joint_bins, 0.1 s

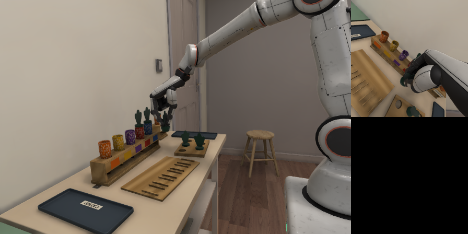R joints 19 7 103 17 49 -64, 640 -100 926, -1 -1 -100, 96 27 -1, 0, tips 22 56 176, 34 75 177, 10 74 177, -15 60 80, -31 59 73. Torso joints 356. Base. Camera 227 621 1103, 44 -88 -19, -90 -44 -4

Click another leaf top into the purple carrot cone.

120 132 118 117 128 149 0 128 128 128 128 128 128 128 128 128 128 128 128 128 128 128 128 128 128 128
